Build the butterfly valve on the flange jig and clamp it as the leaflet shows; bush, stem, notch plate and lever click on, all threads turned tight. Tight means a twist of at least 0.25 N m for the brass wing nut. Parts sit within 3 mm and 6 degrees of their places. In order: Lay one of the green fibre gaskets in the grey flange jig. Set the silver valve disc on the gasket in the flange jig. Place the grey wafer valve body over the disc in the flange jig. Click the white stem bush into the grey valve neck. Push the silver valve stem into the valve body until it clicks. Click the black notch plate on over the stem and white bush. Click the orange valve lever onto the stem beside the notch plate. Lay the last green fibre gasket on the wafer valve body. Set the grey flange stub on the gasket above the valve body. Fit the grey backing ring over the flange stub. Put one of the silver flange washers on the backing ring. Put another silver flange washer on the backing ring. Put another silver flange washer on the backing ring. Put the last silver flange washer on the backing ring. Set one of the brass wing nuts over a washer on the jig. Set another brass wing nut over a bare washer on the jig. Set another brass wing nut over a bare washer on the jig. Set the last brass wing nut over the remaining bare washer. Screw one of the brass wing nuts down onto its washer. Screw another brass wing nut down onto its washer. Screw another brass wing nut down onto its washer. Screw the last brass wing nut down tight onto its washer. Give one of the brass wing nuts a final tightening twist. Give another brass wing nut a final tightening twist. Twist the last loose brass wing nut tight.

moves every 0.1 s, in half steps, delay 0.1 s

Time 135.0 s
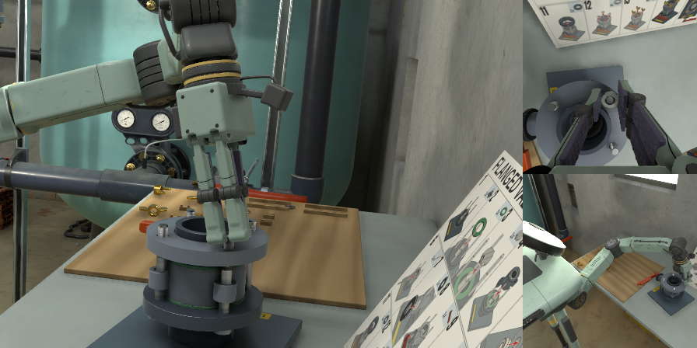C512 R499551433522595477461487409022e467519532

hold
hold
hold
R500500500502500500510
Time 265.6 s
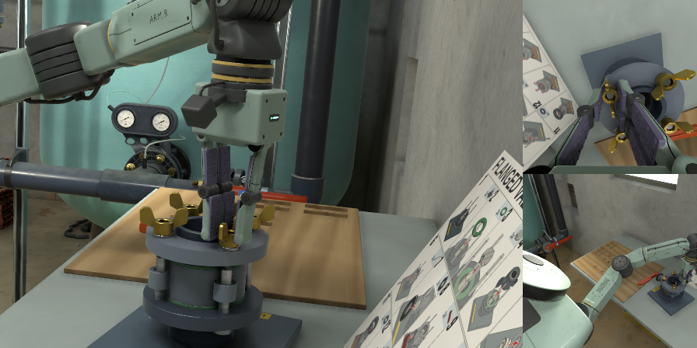C512 R498550433500600500421500561020e437515495

R500500500500580500500
R500500500500566500500e500500500
R500500500500558500500
R500500500500546500500
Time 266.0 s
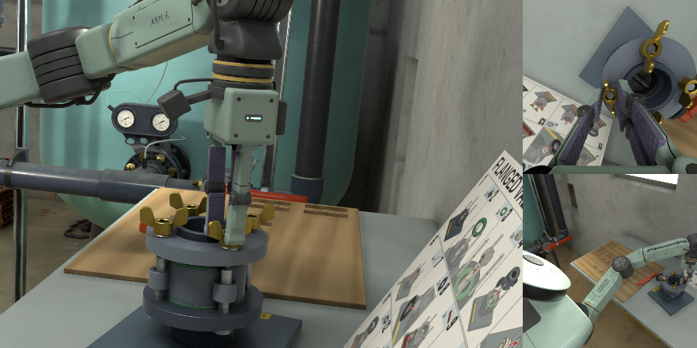C512 R498550433500600500469500595020e438516494

R500500500500538500500
R500500500500534500500
R500500500500534500500
R500500500500534500500
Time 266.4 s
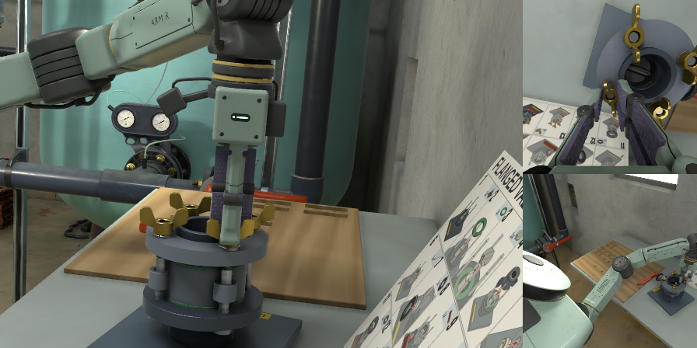C512 R498550433500600500498500600020e438517494

R500500500500534500500
R500500500500534500500e497496503
R500500500500534500500
R500500502500534500500
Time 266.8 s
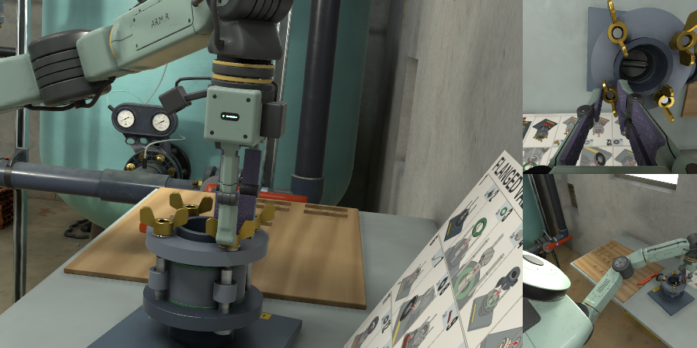C512 R498550433500600500523500597020e438517494

R500500500500532500500
R500500500500526500500
R500500500500518500500
R500500500500514500500
